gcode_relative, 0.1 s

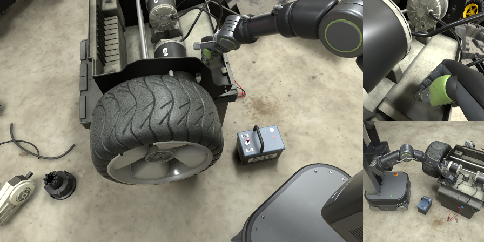R 642 -95 383, -1 30 -96, 85 -50 -16, 0, tips 16 40 113, 20 61 112, 6 50 70, -12 46 64, -26 44 58. Camera 172 295 1119, 42 -23 -88, -63 -77 -10

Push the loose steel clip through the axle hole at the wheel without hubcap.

G91 G1 X0.1 Y-0.1 Z-0.4 A0.4 B0.5 C0.2 S0.4
